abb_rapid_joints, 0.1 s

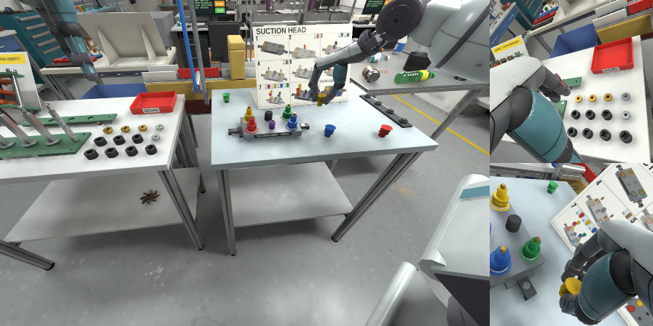R joints 113 108 -69 116 92 -60 9, 538 -621 107, 0 0 -100, 100 2 0, 14, tips 22 40 152, 33 75 154, 8 75 153. L joints 138 24 -74 99 68 -98 70, 768 -45 265, 0 0 -100, -100 0 0, 119, tips 22 14 152, 30 -130 154, 6 -130 154. Torso joints 288. Base. Camera 239 -50 379, 55 -44 -71, -62 -78 0
T_ROB_R: MoveAbsJ [113.2,108.2,-68.5,115.9,92.1,-60.5,9.0], vmax, fine, tool0;
T_ROB_R: g_MoveTo 14.2;
T_ROB_R: Set_thumb [21.8,40.0,152.2];
T_ROB_R: Set_index [32.8,74.7,154.1];
T_ROB_R: Set_middle [8.2,74.6,153.4];
T_ROB_L: MoveAbsJ [137.8,24.2,-74.0,98.8,68.2,-98.2,69.8], vmax, fine, tool0;
T_ROB_L: g_MoveTo 119.0;
T_ROB_L: Set_thumb [21.5,13.6,151.9];
T_ROB_L: Set_index [29.9,-129.7,153.6];
T_ROB_L: Set_middle [5.8,-130.2,154.5];
Set_torso [287.7];
Set_base [0.0,0.0,0.0];

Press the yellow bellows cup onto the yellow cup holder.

T_ROB_R: MoveAbsJ [114.7,102.9,-66.6,117.9,88.0,-64.3,16.6], vmax, fine, tool0;
T_ROB_R: g_MoveTo 0.2;
T_ROB_R: Set_thumb [23.7,60.6,145.5];
T_ROB_R: Set_index [31.4,63.7,150.5];
T_ROB_R: Set_middle [7.7,64.8,149.0];
T_ROB_L: MoveAbsJ [137.6,24.3,-74.0,98.9,68.1,-98.1,69.8], vmax, fine, tool0;
Set_torso [288.7];
